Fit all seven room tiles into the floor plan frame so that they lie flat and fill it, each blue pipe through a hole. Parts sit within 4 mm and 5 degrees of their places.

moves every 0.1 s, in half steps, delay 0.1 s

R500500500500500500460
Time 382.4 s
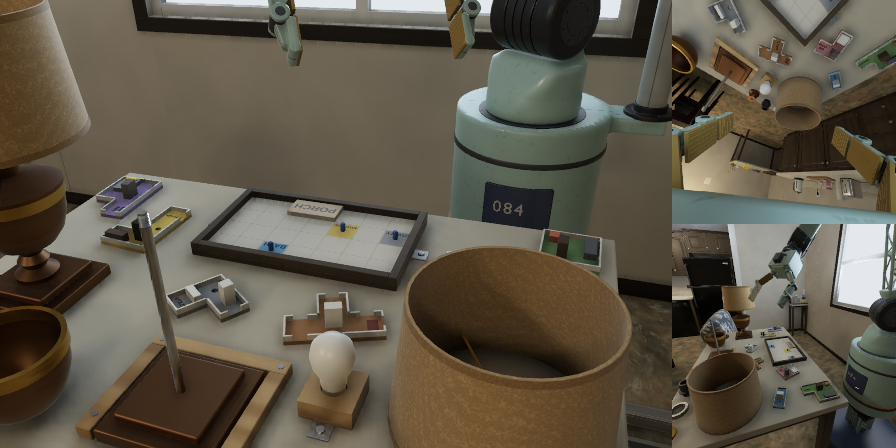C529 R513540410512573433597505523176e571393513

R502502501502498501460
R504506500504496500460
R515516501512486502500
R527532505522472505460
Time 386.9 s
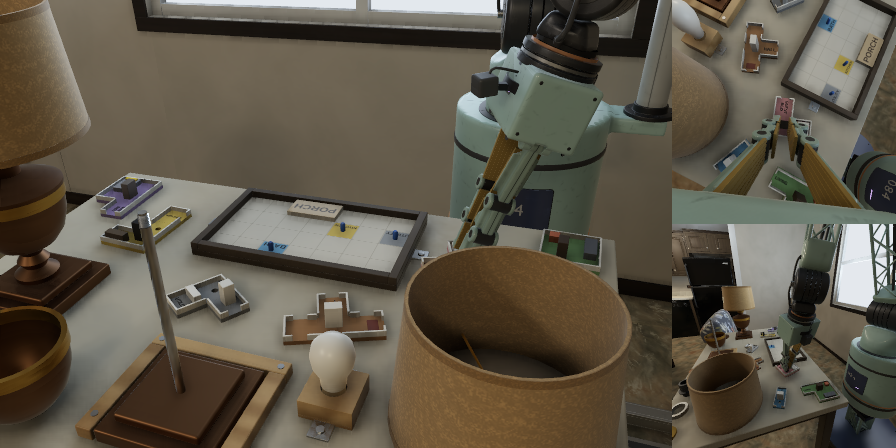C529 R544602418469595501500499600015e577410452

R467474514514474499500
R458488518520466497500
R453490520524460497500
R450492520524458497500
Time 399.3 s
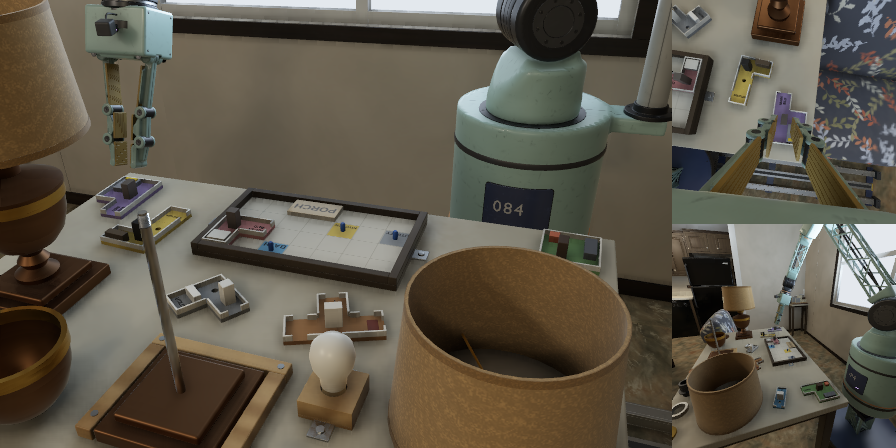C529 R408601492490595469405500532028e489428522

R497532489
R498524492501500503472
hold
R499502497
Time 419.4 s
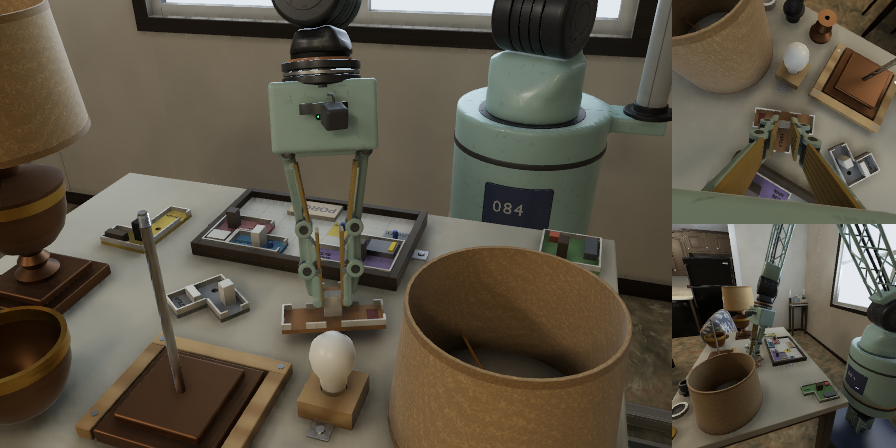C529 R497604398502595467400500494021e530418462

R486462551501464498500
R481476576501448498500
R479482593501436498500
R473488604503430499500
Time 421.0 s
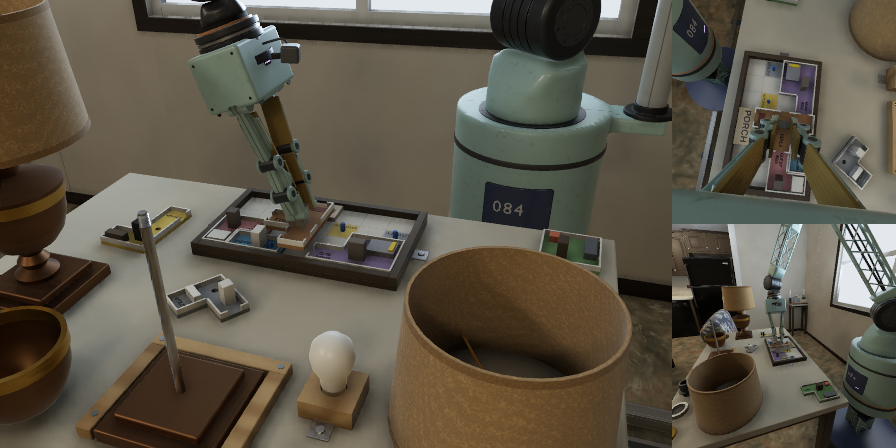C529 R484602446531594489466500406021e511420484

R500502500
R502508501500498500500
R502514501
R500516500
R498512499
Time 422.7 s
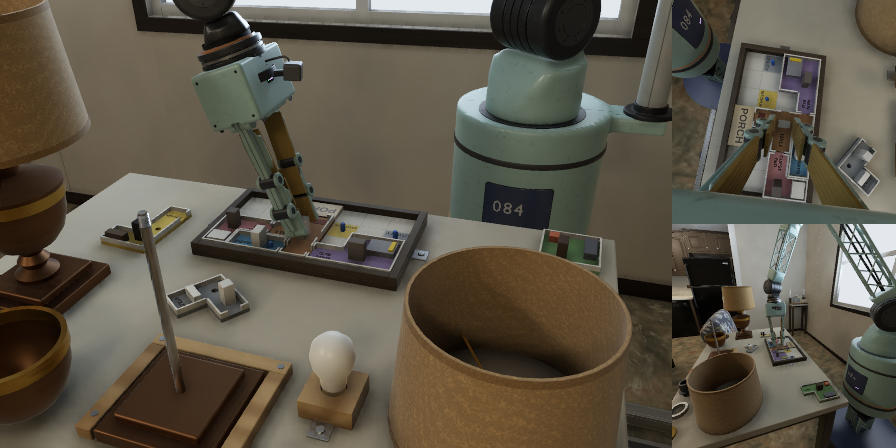C529 R484607446530595490467500406033e507423481

R500488500
R498476499
R496460495500496500500
R493452487503490504497
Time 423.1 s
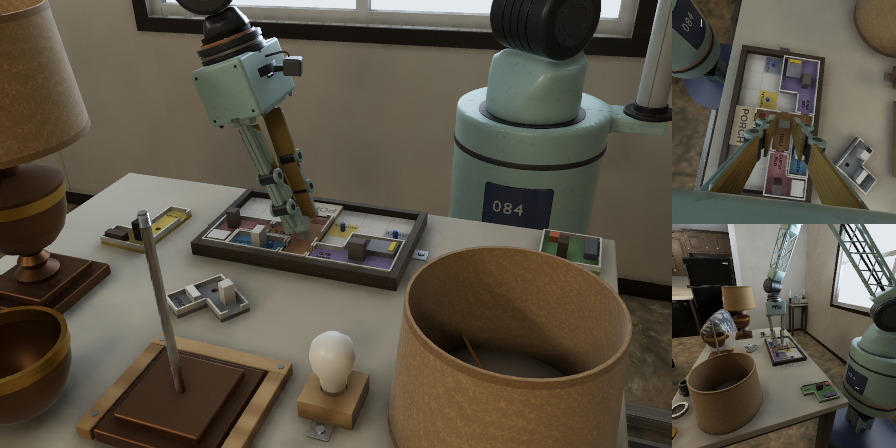C529 R484605446530595490467500406033e509421482

R485454469505476512500
R473464449505462521500
R461476430503446527500
R456480421502438533500
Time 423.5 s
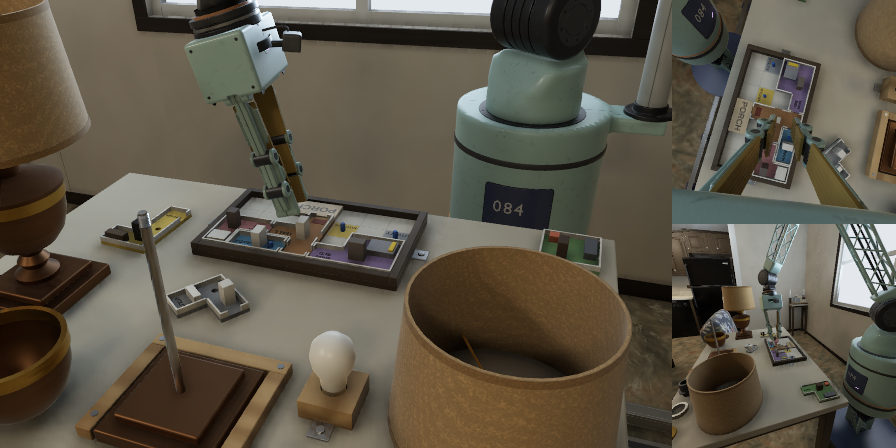C529 R481596440523597496483500402030e518417480

R453488415498434538500
R454492413493434537500
R457500420488438534500
R462506429485446531500
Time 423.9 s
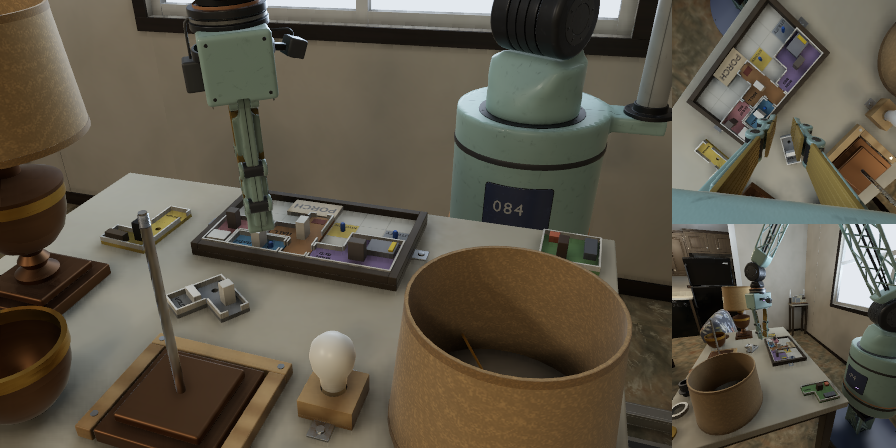C529 R472593423501600501529501404030e527416470

R469514449486460522500
R480520466491476513500
R488524484493488508500
R497524494
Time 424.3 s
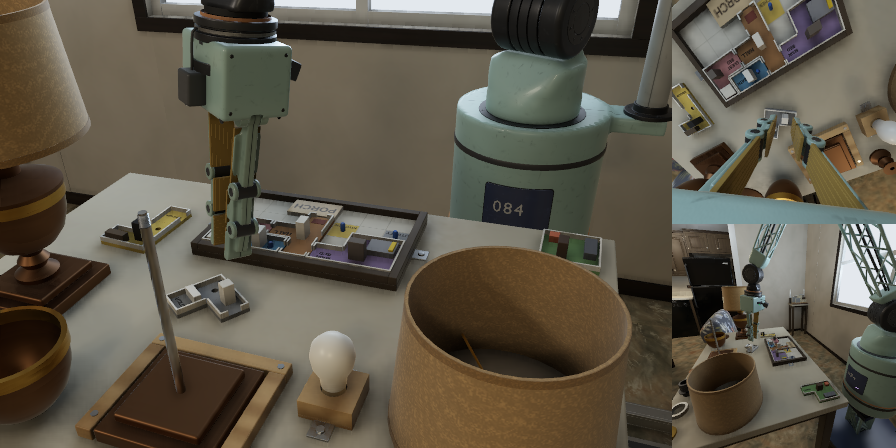C529 R465596411486599492557501418030e528418466

R497516501
hold
hold
hold
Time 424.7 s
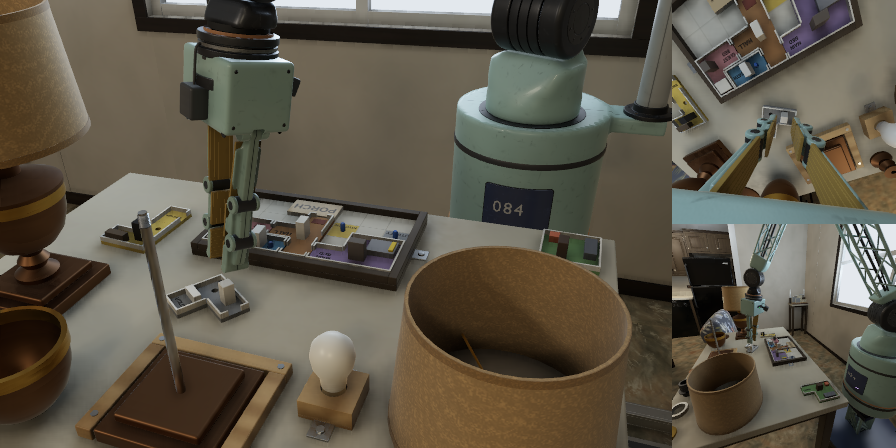C529 R465598410485598490557500418030e526418465

R499514497
R497528496
R496542495
R495540497
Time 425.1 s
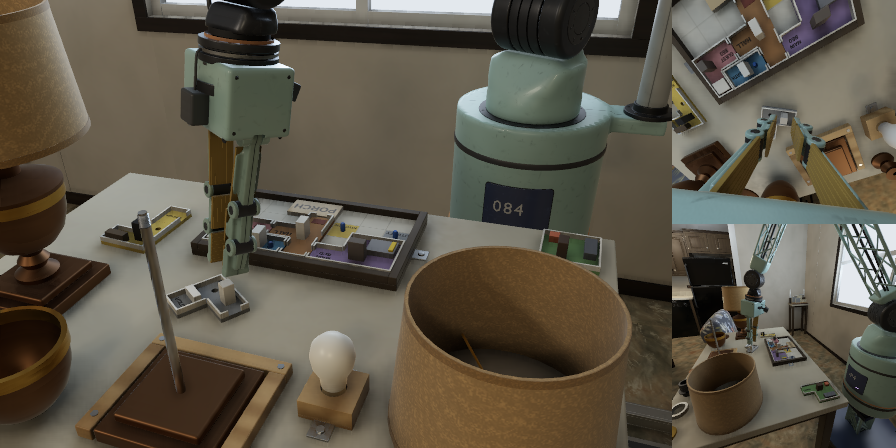C529 R464602410485598490557500418030e524421463

R495534497
R496524498498500499470
R498510499
hold
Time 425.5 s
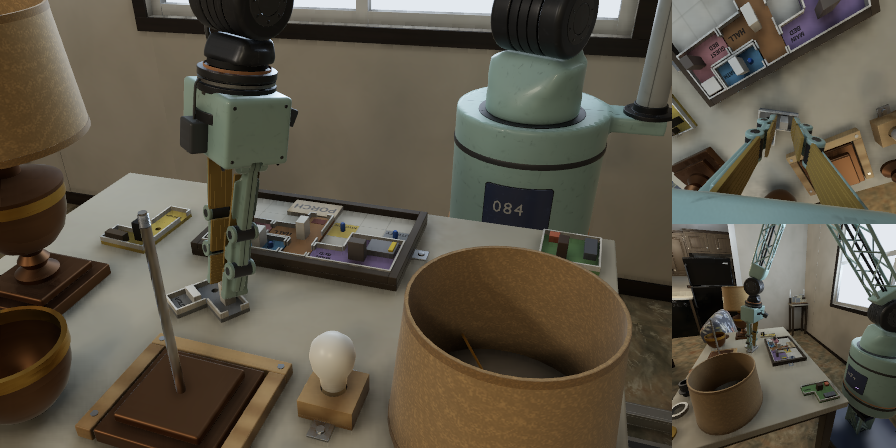C529 R463608409486598490557500418030e520424460

hold
hold
hold
R500498500
R500490500
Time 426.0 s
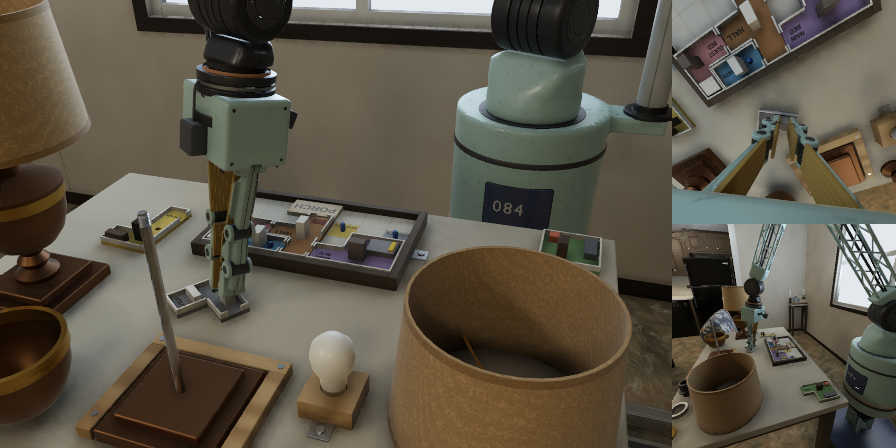C529 R463608409486598489557499418015e520424460

R500478500500502500500
R502460501500504500500
R505448503502508501500
R513454509502518501500
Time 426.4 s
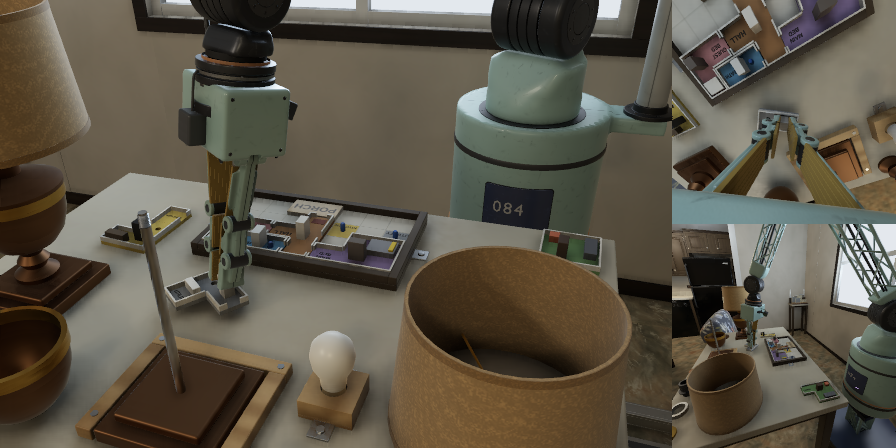C529 R463604409486598489556499417015e523422462

R521472516500532500500
R530486521500542500500
R534490525501548498500
R536490526503554499500
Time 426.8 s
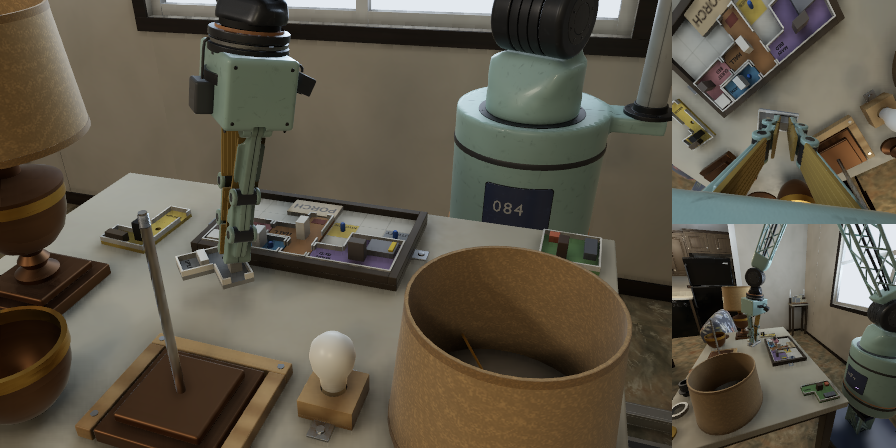C529 R467597412483598492538499408015e529417466

R537492527503558499500
R540492527503560499500
R543492530501562498500
R546492532501566498500
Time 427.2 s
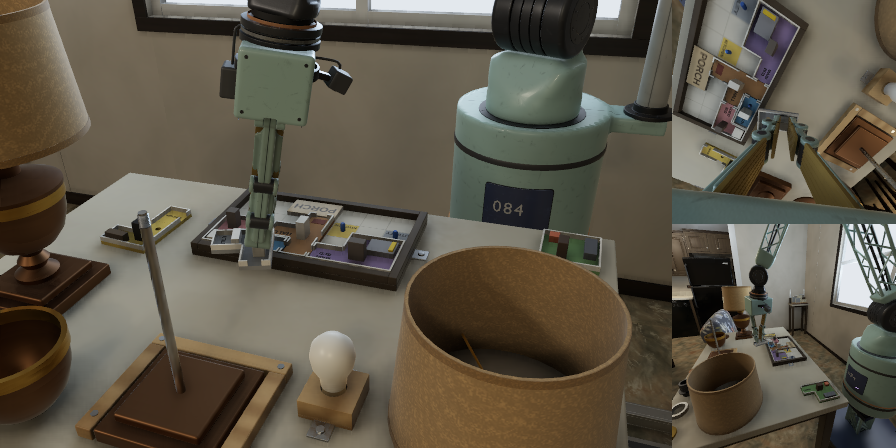C529 R475595418482598500498500400015e535414466

R547494535501570498500
R549496536501574498500
R551496535501574498500
R551496535502576496500
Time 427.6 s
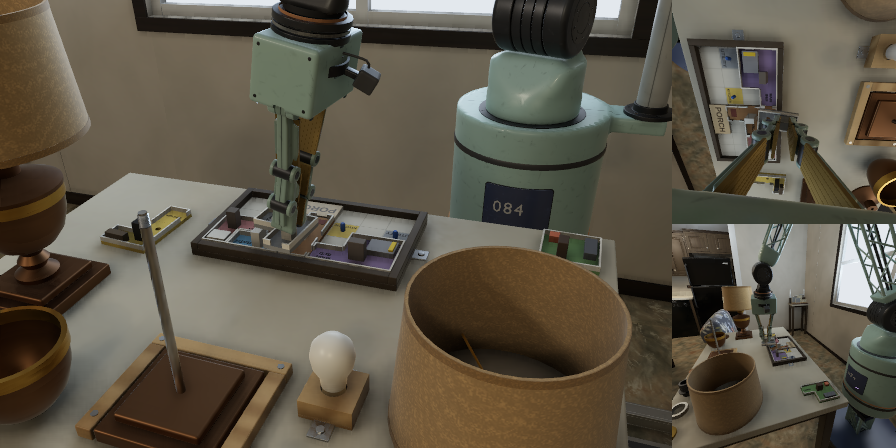C529 R485594425483598508451499413015e541412467

R551500537502576496500
R552502538502576496500
R553502536502574496500
R553502536502574496500
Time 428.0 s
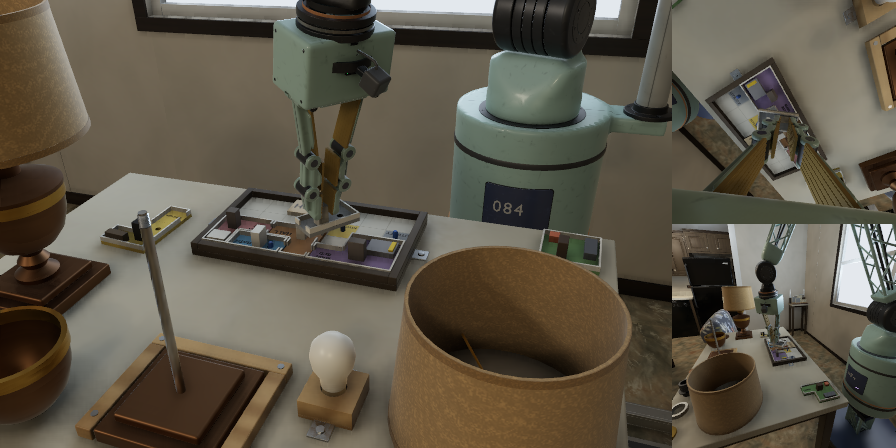C529 R495594433490598515413499451015e543410469

R551504535499576497500
R550506534499574497500
R546506532500568496500
R538508526502558496500
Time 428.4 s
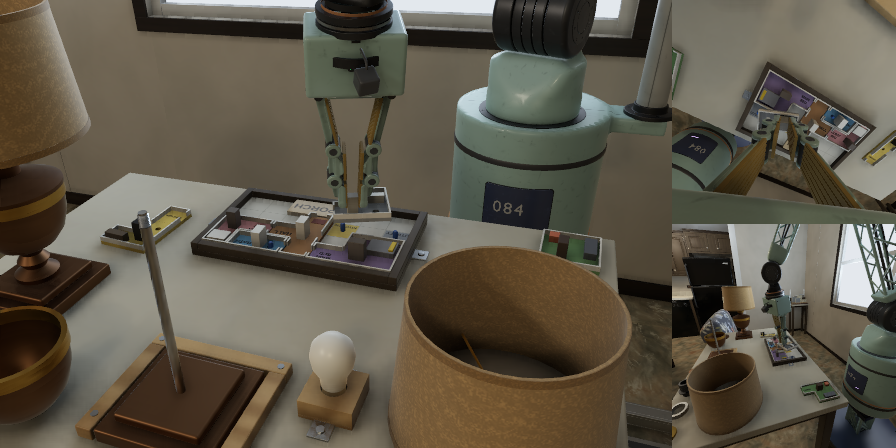C529 R506594441499598517400499502015e545409471

R526518519502540496500
R515526510501522498500
R505528503
R502522501
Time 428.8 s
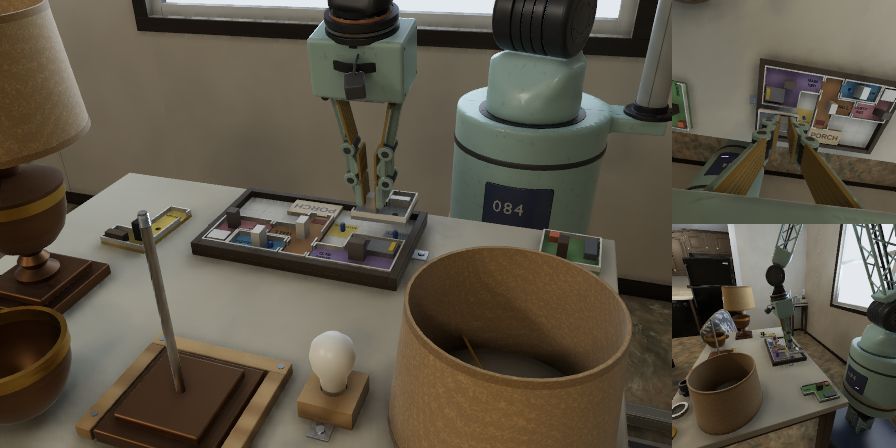C529 R512598445506598517405500533015e543409471

R500512500
hold
hold
R500502500
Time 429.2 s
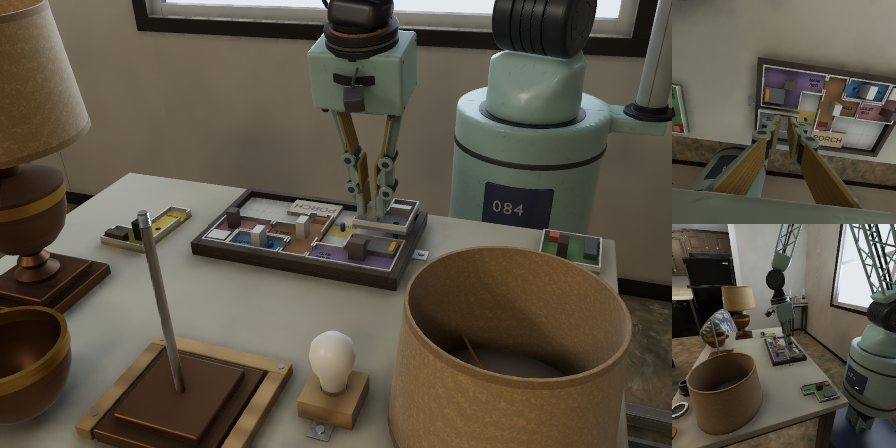C529 R512601445506598517406500533015e541411469

R500506500
R500510500
R500512500
R498508499
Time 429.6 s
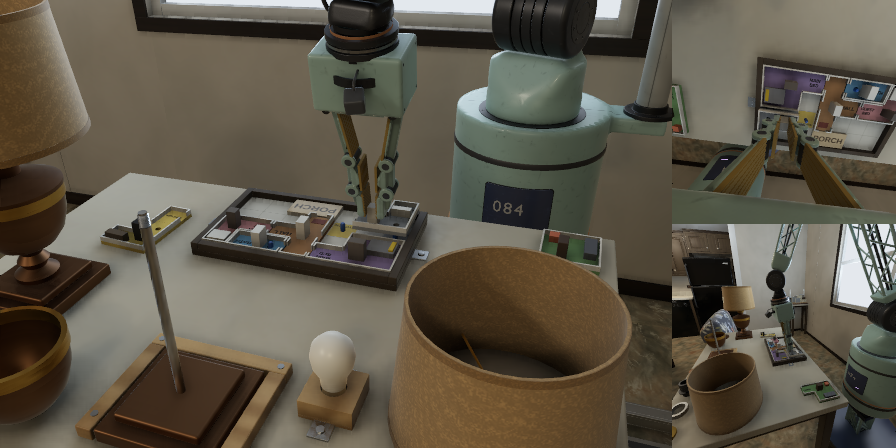C529 R512602445506598517406500533015e540411468

R496504498
R499508497
R501516498
R503516499
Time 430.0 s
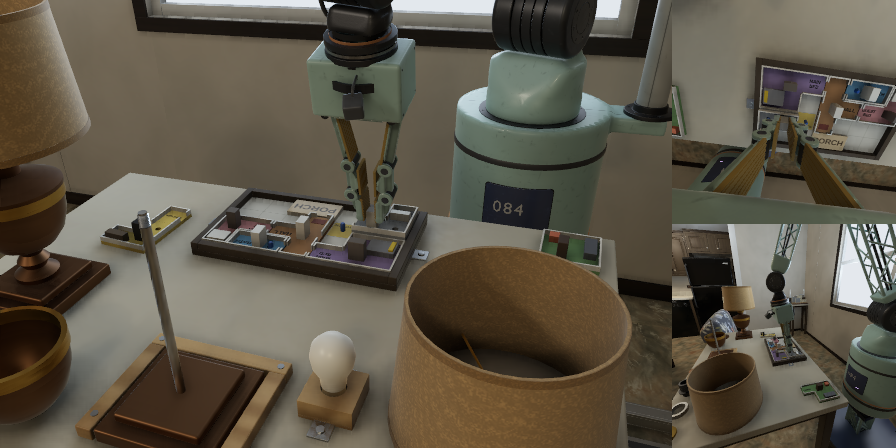C529 R512603445506598517406500533015e539413467

R501512498
hold
R500502500498500499500
hold
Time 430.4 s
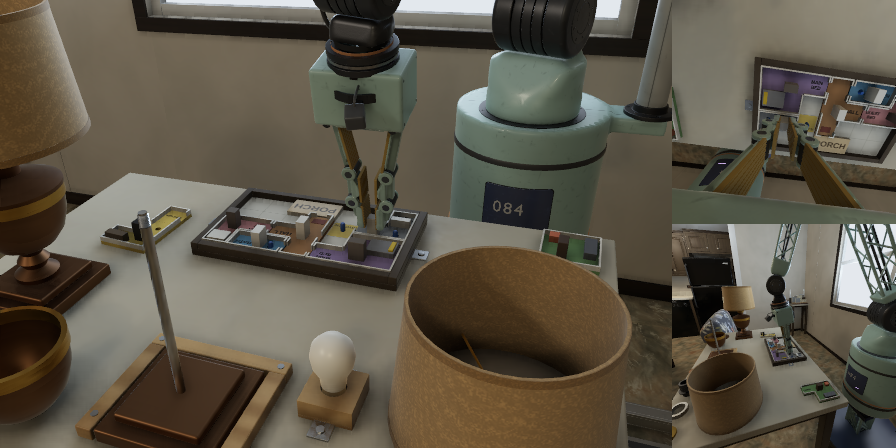C529 R512606445506598518406500533015e537414465

hold
R501502498500500500513
hold
hold
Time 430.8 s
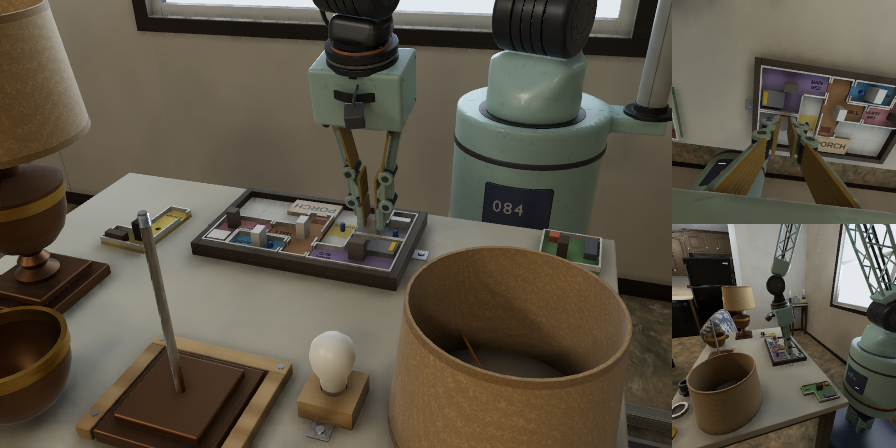C529 R512606445506598517406500533015e537414465

hold
hold
hold
R500498500
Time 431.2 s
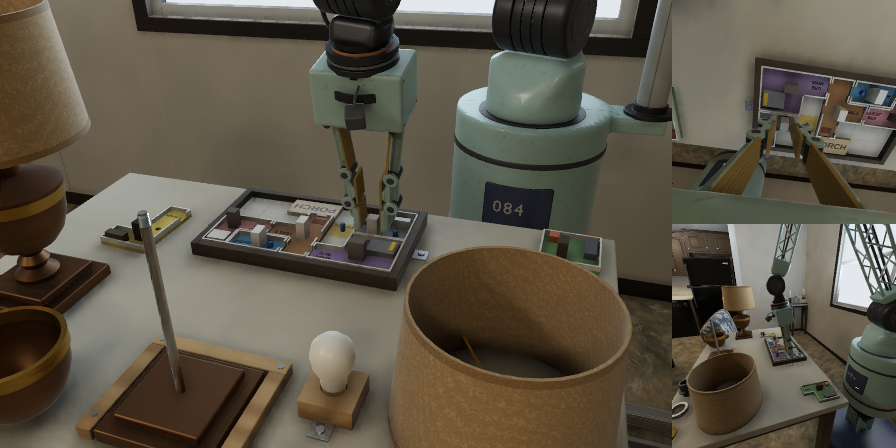C529 R512606445506598517406500533028e537414465

R500488500
R502476501
R507460499
R517452493
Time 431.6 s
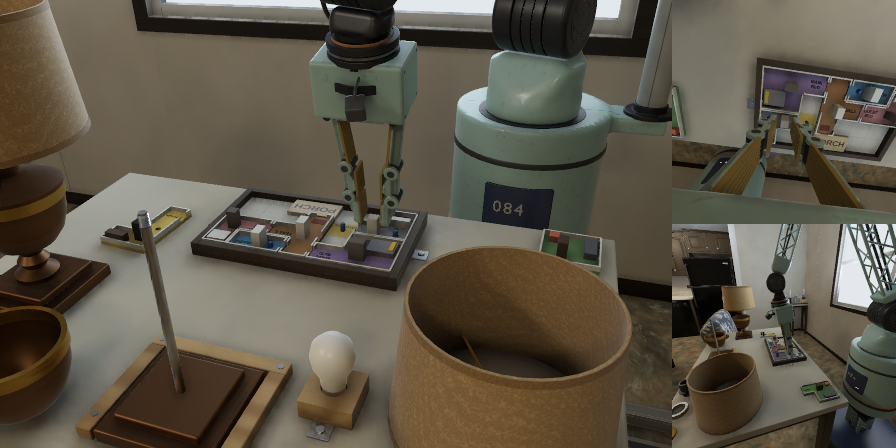C529 R512603445506598517406500533028e539412467

R544456486503500499500
R574470477505502498500
R602480467506502497500
R619484462507502495500
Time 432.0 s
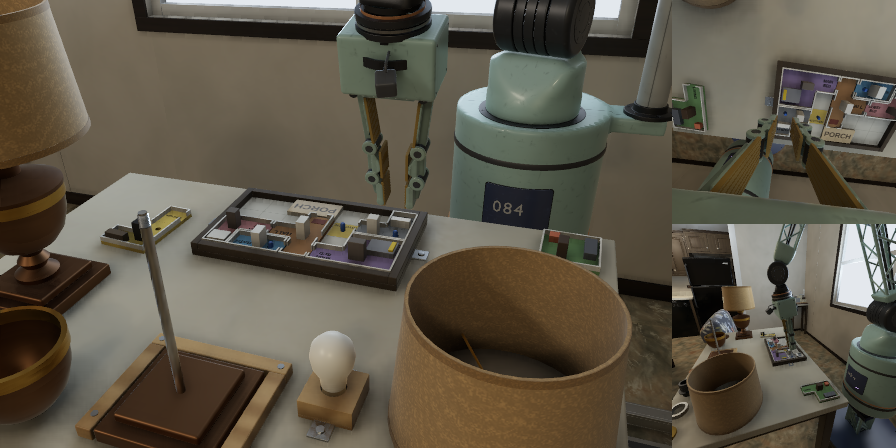C529 R523595441505598519406499534028e549407470

R627488460508502493500
R629492461507504492500
R629498461505504491500
R629502461506504489500
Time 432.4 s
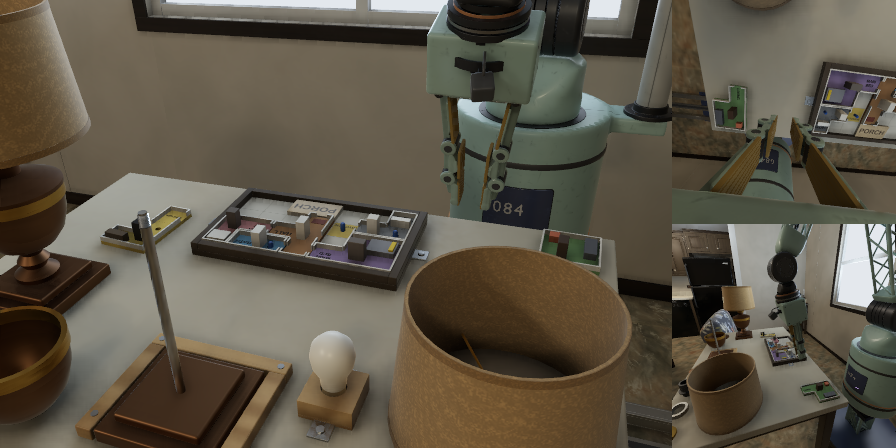C529 R549592434506597524406497535028e564406465

R620506463506504489500
R607510467506504489500
R578514479
R550522488
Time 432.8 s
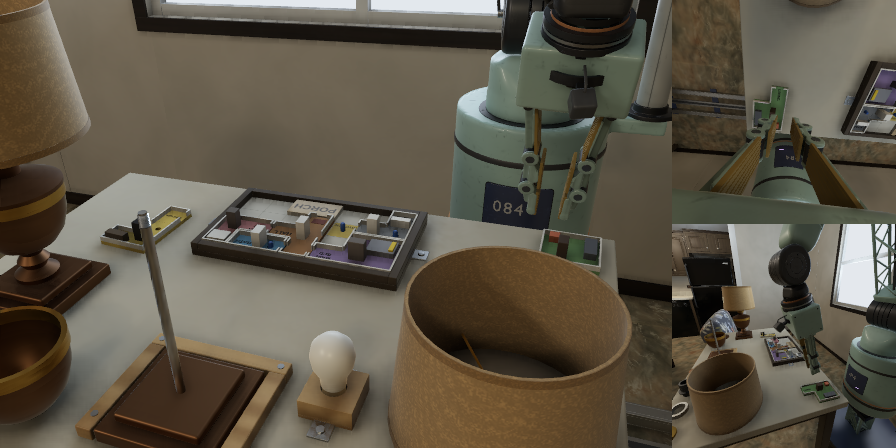C529 R573593427507595529407496536028e576408457

R524524502
R511524504499502493500
hold
hold
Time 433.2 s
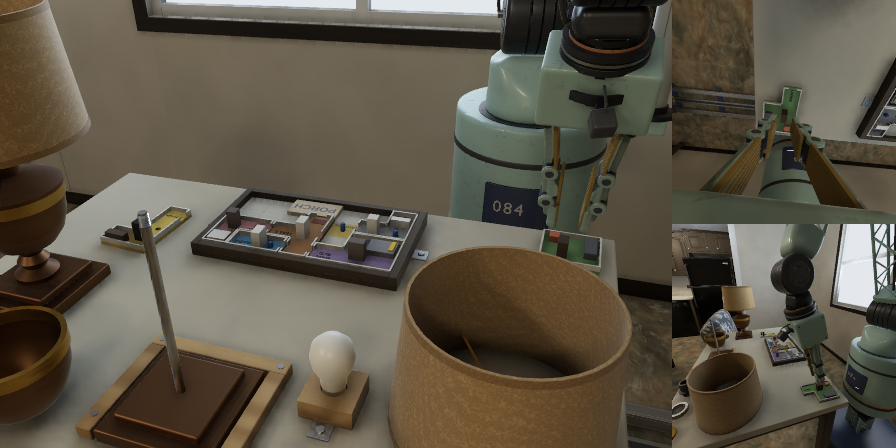C529 R578598427510595529407499536028e578410452

R499500502
hold
hold
hold
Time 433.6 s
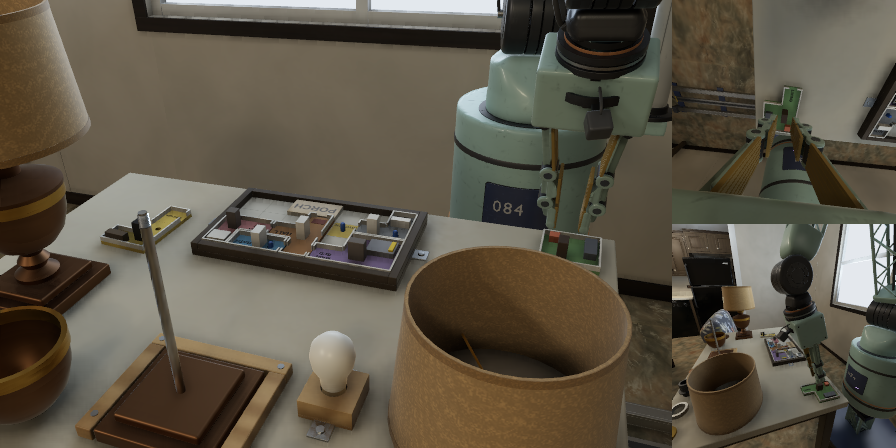C529 R577598427511595529407500537028e577410452

R503514504
R503530506
R504540509500500500503
R505538512
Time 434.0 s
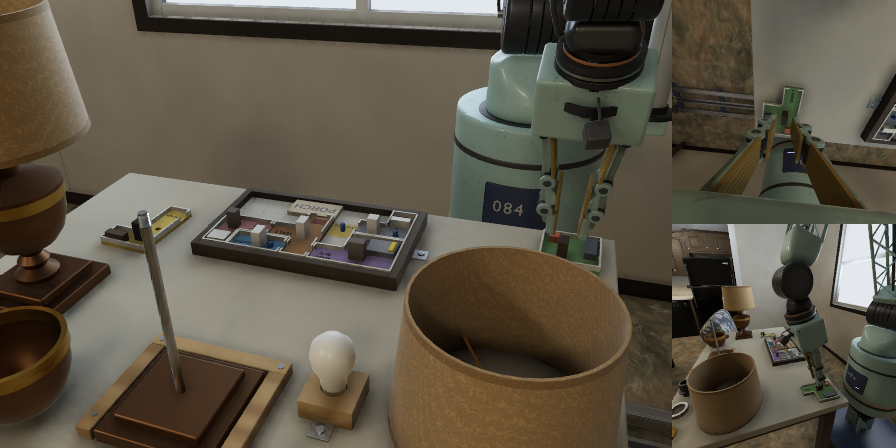C529 R578602428511595529407500537028e577412449

R505532512
R503522506499500502469
R501510503
hold
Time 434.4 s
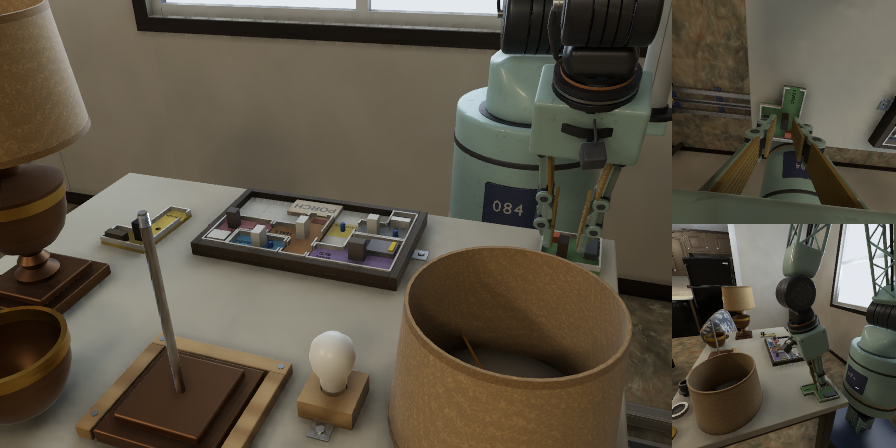C529 R579608430511595529407500537031e576416443

R499500502
hold
hold
R500498500
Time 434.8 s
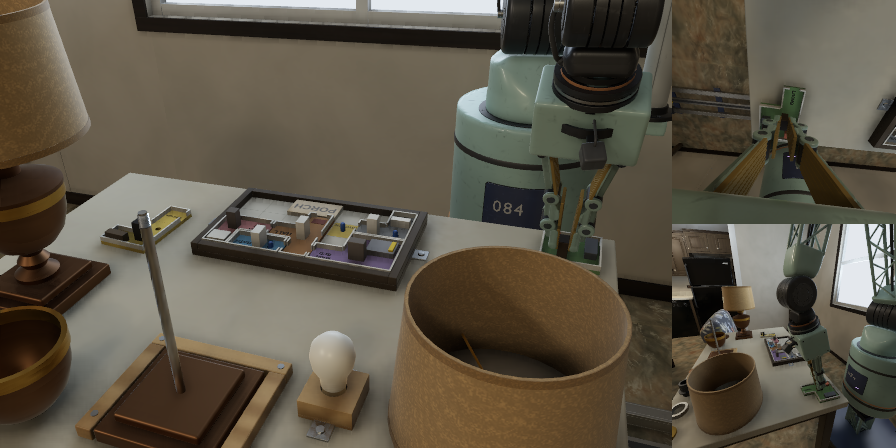C529 R579608430511595529407500537013e576416443

R500488500
R498476499
R495458502500498500500
R483446507501492498500
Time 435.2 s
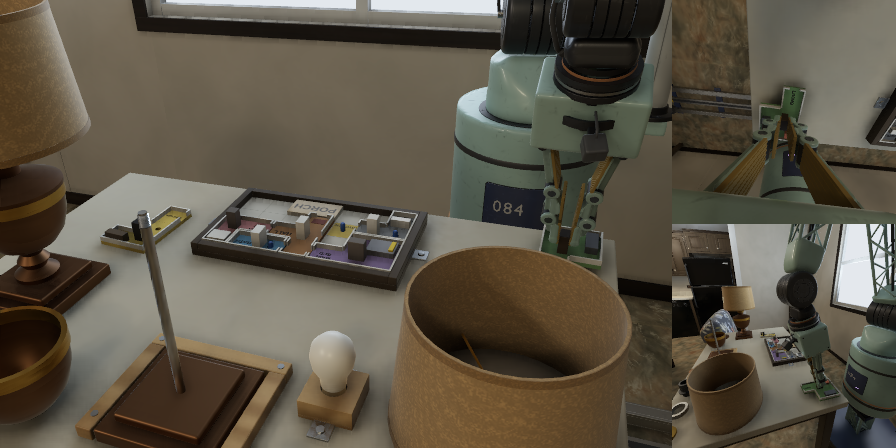C529 R578605430511595528407500537013e577414445

R454454518501480498500
R422472526500468500500
R394484535502456501500
R378486540503448504500
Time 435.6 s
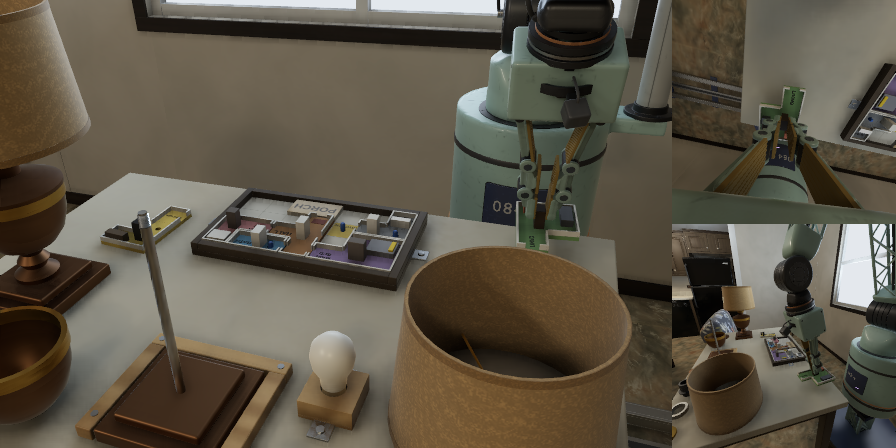C529 R567596434508595529402502521013e574409456

R370488543503442506500
R370490545502442508500
R370492545501442510500
R369494544502442508500
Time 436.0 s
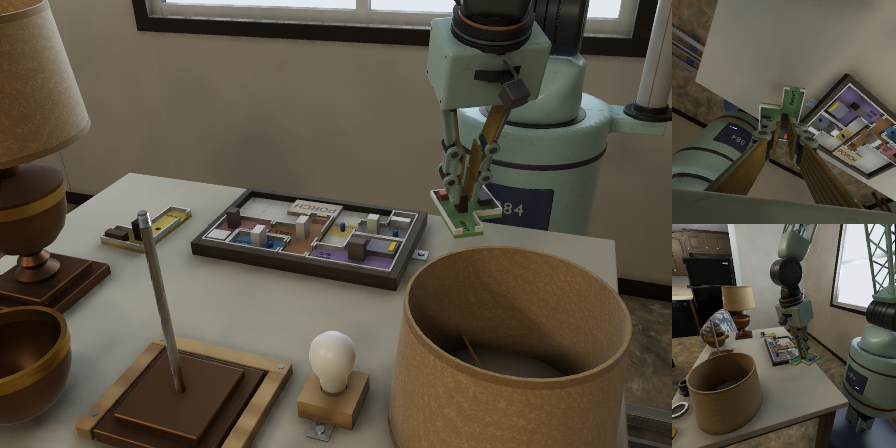C529 R540594442498596529402503482013e564407463

R369494544502440508500
R369496544502440508500
R370498545502442508500
R371500543502442508500
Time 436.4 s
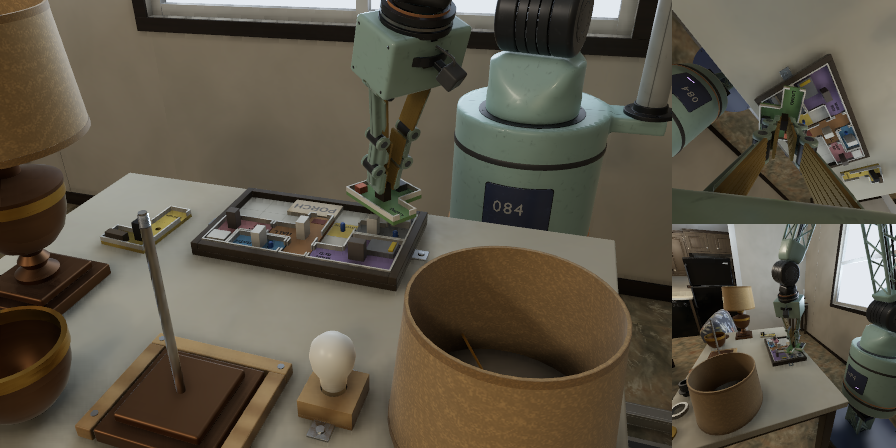C529 R513593451486596524417502444013e555406471

R373500544502444508500
R376500544501446507500
R382502540501448507500
R391506536501452507500
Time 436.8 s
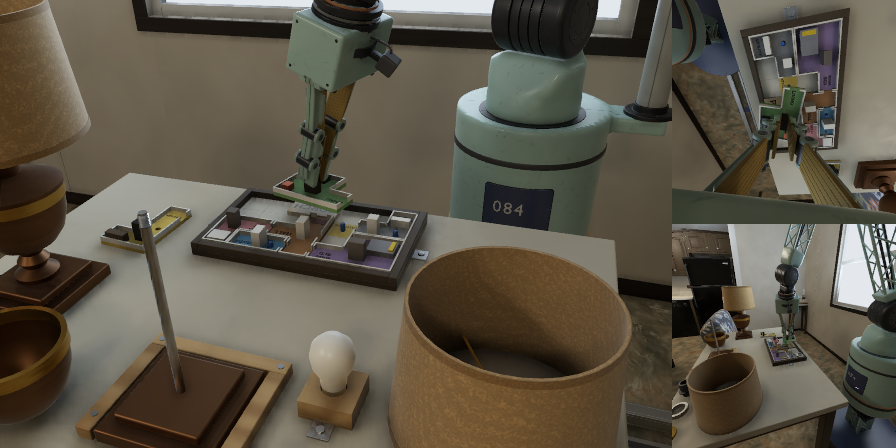C529 R487594460477596516445501416013e544406479

R418512526501464507500
R447520517502476505500
R476524507
R492524502503496504500
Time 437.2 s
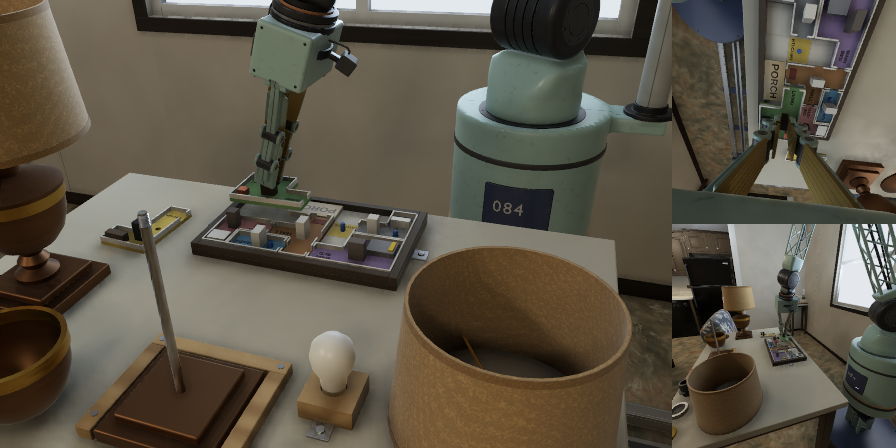C529 R472598464472596510466500406013e534408484

R498516499
hold
hold
R502504501
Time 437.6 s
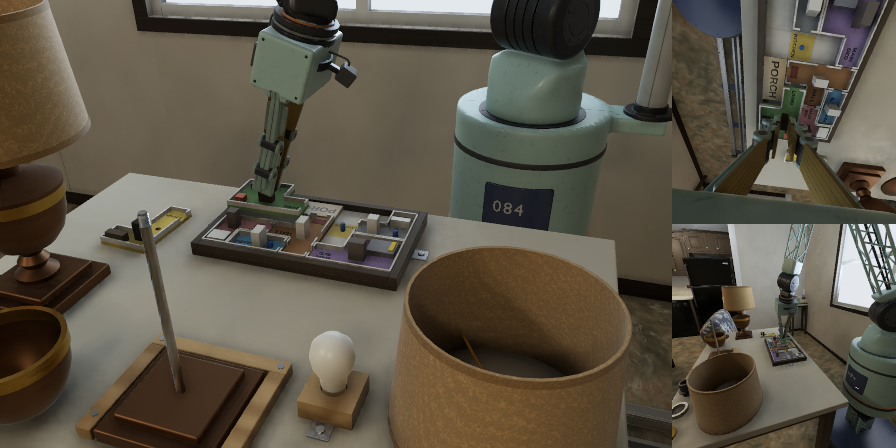C529 R472600464471595510467500406013e531410482

R503506499
R501510498
R500512500
R501510498
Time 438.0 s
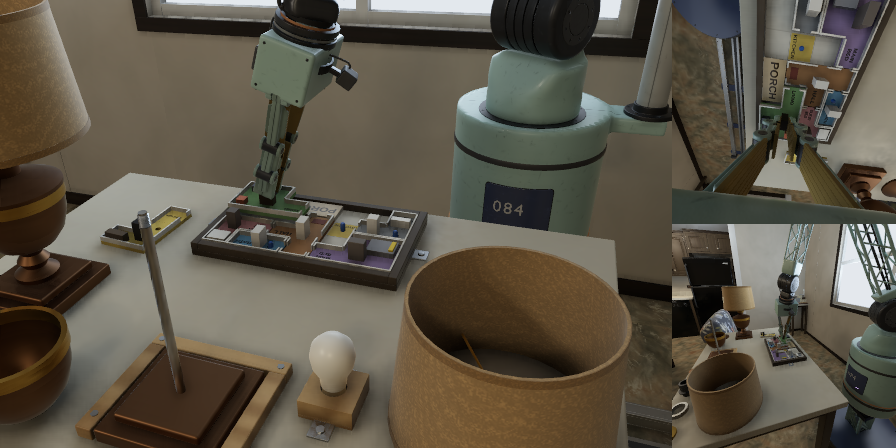C529 R472602464471595510466500406013e530411481

hold
R502500496
R501504498
R498504499
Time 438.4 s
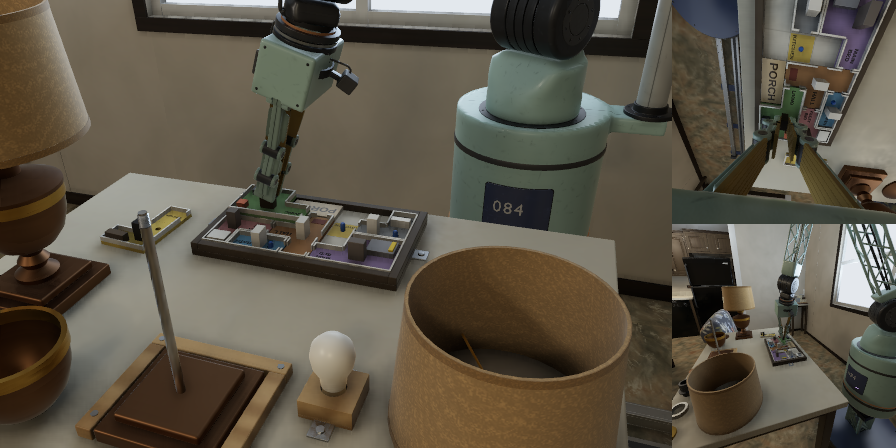C529 R472603464471595510467500406013e529411480

R497504501
R499506502
R501510503
R502510501
